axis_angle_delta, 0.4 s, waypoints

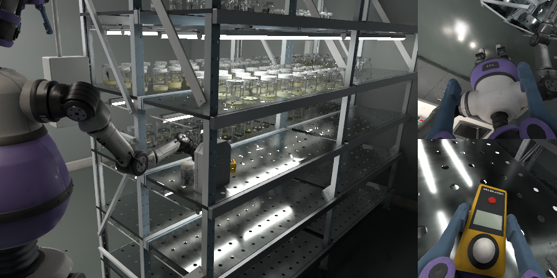R 529 -702 357, 11 -86 -49, -99 -13 0, 63. L 308 -18 931, 0 0 -100, 0 -100 0, 100. Camera -983 -637 934, 96 -1 -29, 0 -100 2

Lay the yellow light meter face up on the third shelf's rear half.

right position: 0.0 0.0 -0.1; rotation: 0.78 0.61 -0.10 0.2; gripper: 10.0
left position: 0.0 0.0 0.0
